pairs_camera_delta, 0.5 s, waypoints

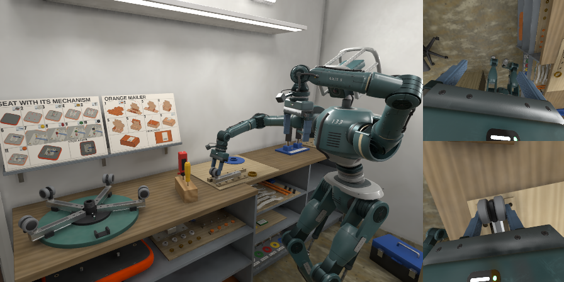R 24 176 1493, -22 97 9, -63 -21 75, 47. L 302 -24 927, -1 97 25, -27 -24 93, 110. Base. Camera 1408, 1 -97 -25

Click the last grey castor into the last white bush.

R: position x=+2 y=+19 z=+7 rotation rx=+0.7 ry=+0.1 rz=-0.4 grip=-10 | L: position x=+0 y=+0 z=+0 | base forward=+0 left=+0 turn_left=+0.0
